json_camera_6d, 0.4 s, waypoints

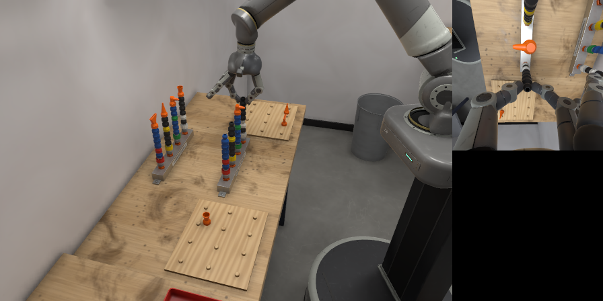R 60 -188 1299, -2 80 61, -96 -19 21, 13, tips 0 -20 175, 30 115 165, 0 16 178, -30 109 169. Base. Camera 840, -2 -80 -60
{"arm": {"position": [0.060, -0.188, 1.299], "rotation": [-0.282, 0.576, -0.767, -0.959, -0.190, 0.210], "gripper": 0.013, "thumb": [0.000, -0.020, 0.175], "index": [0.030, 0.115, 0.165], "middle": [0.000, 0.016, 0.178], "ring": [-0.030, 0.109, 0.169]}, "base": [0.000, 0.000, 0.000]}

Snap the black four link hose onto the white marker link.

{"arm": {"position": [0.061, -0.172, 1.310], "rotation": [-0.282, 0.576, -0.767, -0.959, -0.190, 0.210], "gripper": 0.000, "thumb": [0.000, -0.016, 0.174], "index": [0.030, 0.116, 0.165], "middle": [0.000, 0.009, 0.175], "ring": [-0.030, 0.108, 0.169]}, "base": [0.000, 0.000, 0.000]}
